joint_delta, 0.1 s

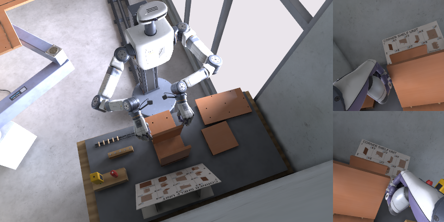R joints 55 48 -27 109 37 -78 55, 650 -290 187, 45 22 -86, 87 -31 37, 0, tips 21 44 80, 17 51 125, 7 44 74, -10 41 66, -23 39 60. L joints 91 10 -77 87 33 -76 89, 669 -98 187, 40 -31 -86, -92 -12 -38, 0, tips 21 -44 80, 17 -51 125, 6 -44 74, -10 -40 66, -22 -39 60. Torso joints 593. Base. Camera 1058 -401 1412, -38 20 -90, 45 89 0

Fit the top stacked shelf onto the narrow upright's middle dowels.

R489503501518501501510500t500500501i501498499m500500500r500500501l500500501 L496498500516498496508500t500500500i500501499m500500500r500500501l500500500 B500500500
